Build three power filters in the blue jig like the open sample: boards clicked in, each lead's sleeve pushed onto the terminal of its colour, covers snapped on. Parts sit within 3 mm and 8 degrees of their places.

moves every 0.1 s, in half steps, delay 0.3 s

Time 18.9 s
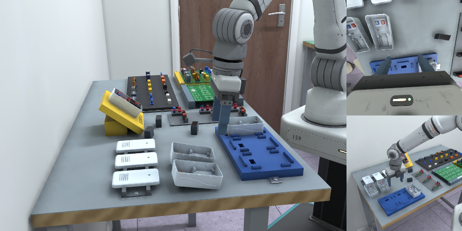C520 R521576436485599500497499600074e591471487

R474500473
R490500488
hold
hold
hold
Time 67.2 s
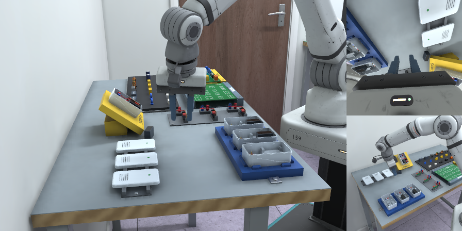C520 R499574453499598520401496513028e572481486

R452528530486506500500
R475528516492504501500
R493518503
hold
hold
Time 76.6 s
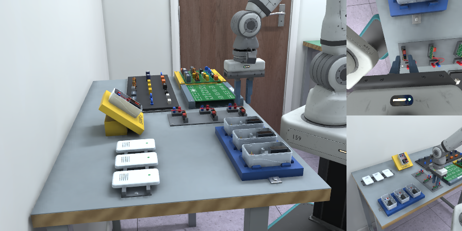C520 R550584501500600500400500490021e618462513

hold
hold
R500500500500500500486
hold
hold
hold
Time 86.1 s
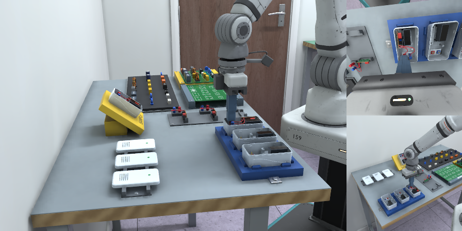C520 R536581464500600500510500401000e599466500

R502486476
R503494470
R502510480
R501518494
R502526500
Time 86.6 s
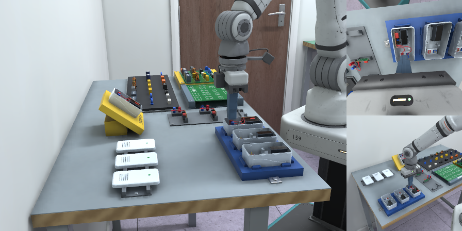C520 R537579460500600500510500401000e600466499

R500528500
R500528500
R500518500
R500498500
R500486500
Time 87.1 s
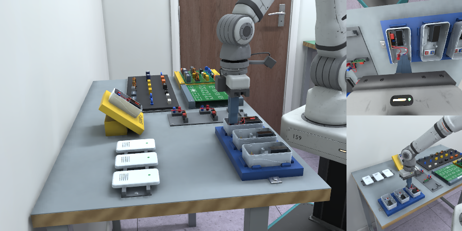C520 R537581459500600500510500401000e599467498

R500486500
hold
R500498502
hold
hold
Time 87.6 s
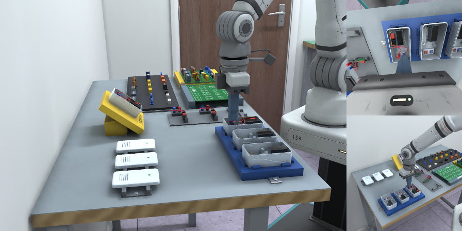C520 R537579459500600500510500401000e600466499

R499494508500506500521
R497490516500512500500
R494490532500524500500
R491494541500538500500
R489496551500552500500
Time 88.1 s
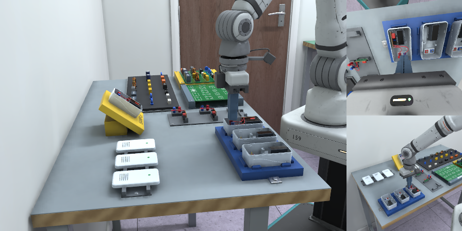C520 R536578461500600500506500400009e601466500

R491498553500560502500
R491498551500564502500
R491500549500566500500
R490500547502566498500
R492500547502566500500
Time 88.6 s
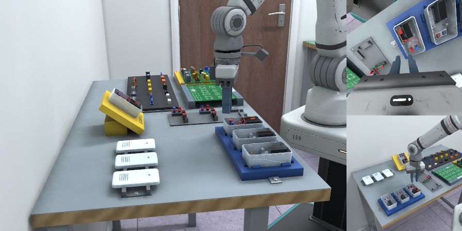C520 R534577473500600499462499407021e603465505

R492500547502566500500
R491500549500566500500
R489500549500564500500
R489502551500562500500
R491504551502556500500
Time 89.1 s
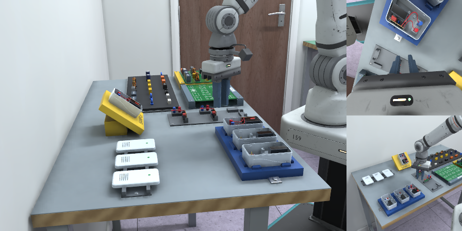C520 R531577485500600500417500444021e603465508

R490506547502548500500
R492508535502534500500
R496510524500520500500
R498508512500510500500
hold
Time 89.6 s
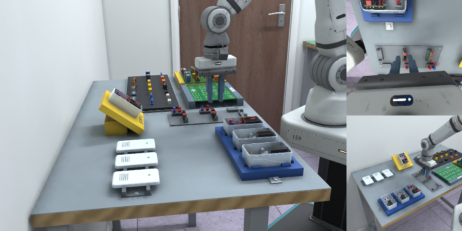C520 R529578497500600500401500486021e602465510

hold
hold
R500514500
R500528500
R500538500
R500534500
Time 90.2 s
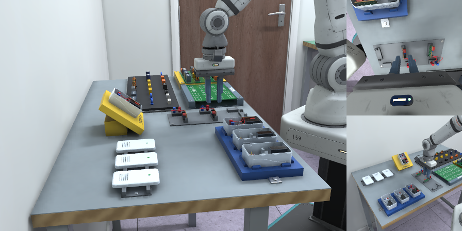C520 R528579498500600500400500490021e601465510

R500522500
hold
hold
hold
R500498500500500500486
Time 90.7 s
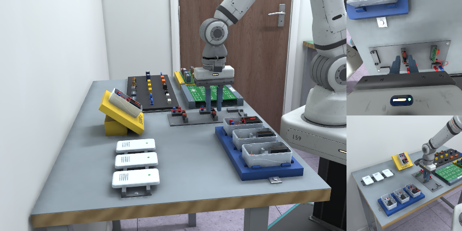C520 R528587498500600500400500490021e596466510

hold
hold
hold
hold
R500500500500500500497
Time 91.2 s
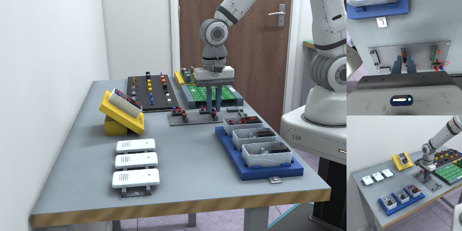C520 R528587498500600500400500490011e596466510

R500492500500500500497
R500478500500500500497
R500458498500494502497
R501438492500480502500
R506430477500466502497
R516438456500454502497
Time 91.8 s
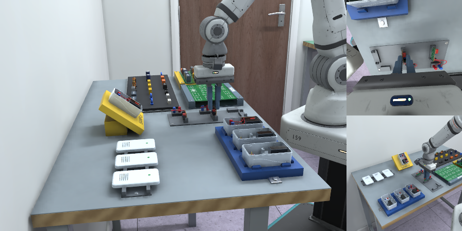C520 R528583498500600500401500489010e599465510

R523456439502446502497
R526476432502442502497
R527492430501440504497
R526500432501440504500
R526500432501440504500
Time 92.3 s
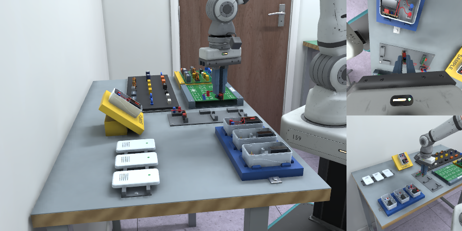C520 R533569487497600500413498451010e610463510

R526500432501440504500
R527500430502440502500
R527500430504440503500
R527500428504440503500
R527500426503442505500
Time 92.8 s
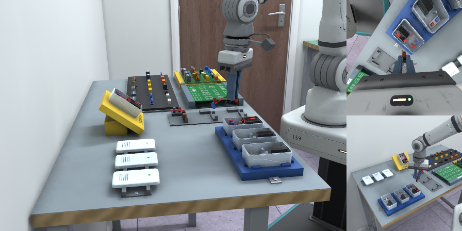C520 R540569469493600500450497413010e613463508

R529502426501448504500
R527508428502454502500
R522512443502466500500
R515516462502478500500
R507514481500488502500
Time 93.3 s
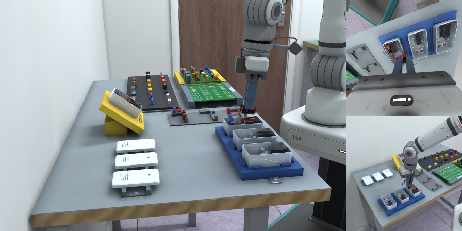C520 R547570451490600499496499400010e612464504

R503508492
hold
hold
hold
hold
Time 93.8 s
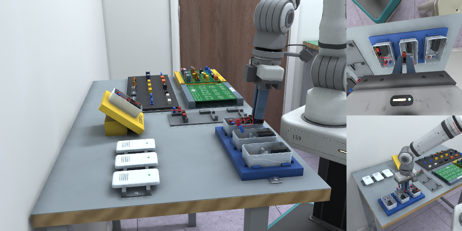C520 R549573445489599499508500400010e610464501

R498508500
R498516500500498500500
R498520500500496500500
R498518500500496500500
R500516500
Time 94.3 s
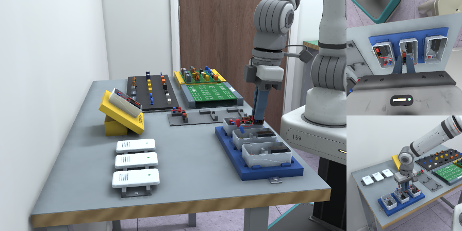C520 R549574445489599499508500400010e610464500

R500512500
R504506501
R508504501
R512506502
R514510502500500498500
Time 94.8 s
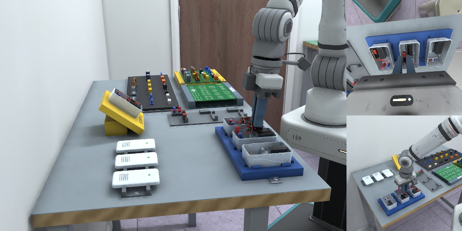C520 R549578445489599499510500400010e608465499

R512510502501500494500
R506506499500500488500
R502504498500500486500
R502502500500500486500
R502504500502500490500
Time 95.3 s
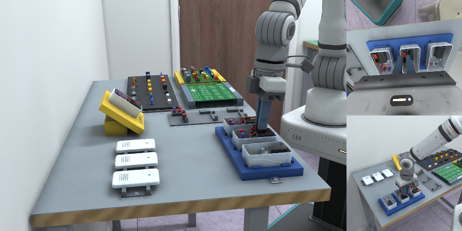C520 R551580445493600499510500400010e607465498

R500506502
hold
hold
hold
hold
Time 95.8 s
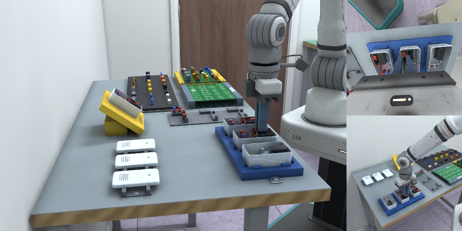C520 R552581446500600500510500400010e605466496

hold
hold
R500500500500500500510
R500500500500500500504
R500496500
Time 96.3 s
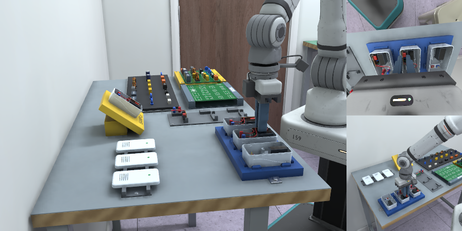C520 R552581446500600500510500400010e605466496

R498490500
R498488500
R498492500
hold
hold
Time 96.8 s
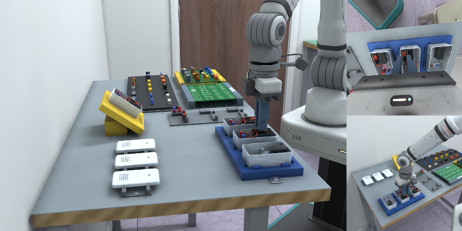C520 R551580446500600500510500400014e605466497

hold
hold
R500500500500500500486
hold
hold
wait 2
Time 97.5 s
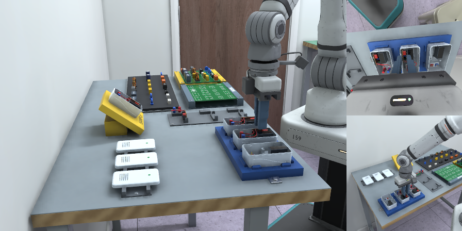C520 R551579446500600500510500400014e605465497

hold
R500504500
R502510500
R502518500
R502526500
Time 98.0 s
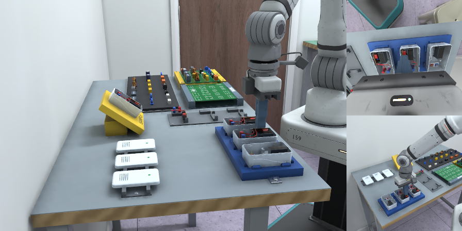C520 R551579446500600500510500400000e605466497

R502528502
hold
R502514502
R502494502
R488484498
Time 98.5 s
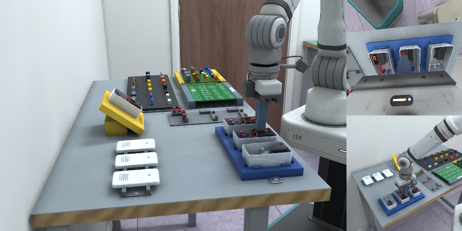C520 R551581445500600499509499400000e604466496

R467484492
R446494486
R438500485
R451504487
R475510493
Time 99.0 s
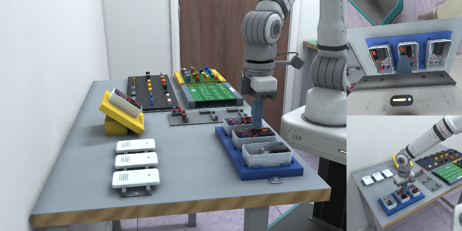C520 R545579444501600500509500400000e601467494

R494520499
R502526500
R504528501
R502528500
R502516500
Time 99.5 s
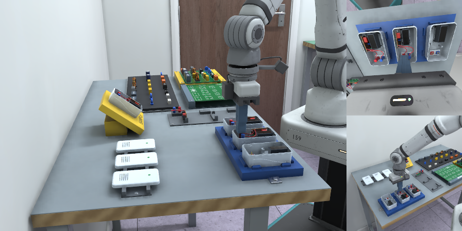C520 R539581442500600499510499400000e596469491

R502496500
R504486491
R505484474
R503496470
R501512482
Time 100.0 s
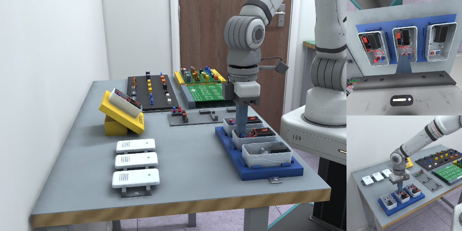C520 R539580442500600500510500400000e597469491

R501520496
R502526500
R500528500
hold
R500516500
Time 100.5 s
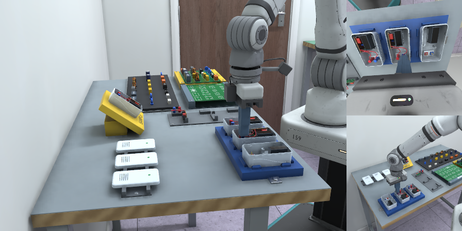C520 R540581438500600500510500400000e596469489

R500496500
R500486500
R500484500
hold
hold
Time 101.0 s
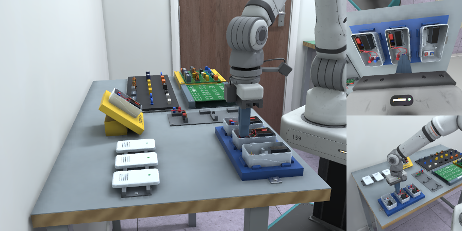C520 R540580438501600500510500400000e596469489

hold
R496494509500504500521
R488490520500508500500
R477490541500520500500
R468494555500532500500
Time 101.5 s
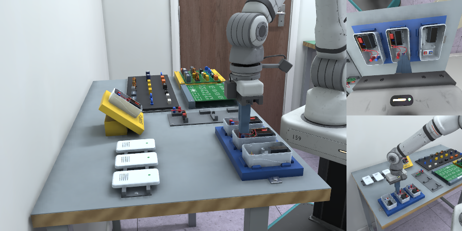C520 R539579438500600500509500400000e597469490

R462496566500544500500
R461498570500552502500
R461500570502556502500
R462500566502558500500
R462500564502560500500
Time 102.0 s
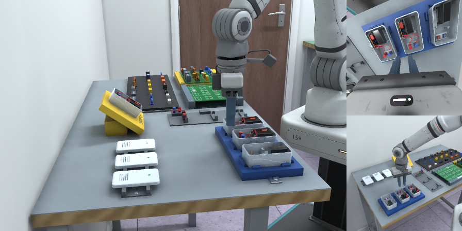C520 R531577452500600499479499402021e596468496

R464500565500562500500
R466500563500562500500
R465500563500560500500
R463500562502560500500
R462500566502560500500
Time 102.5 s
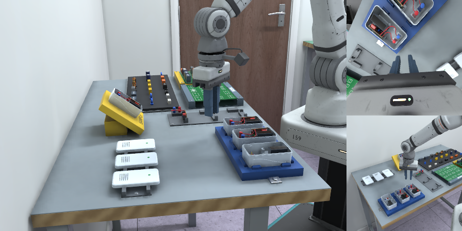C520 R522577469500600499432500427021e593468500

R461500568502558500500
R461502570500556500500
R462502566500548500500
R465504561502540500500
R474510546502528500500
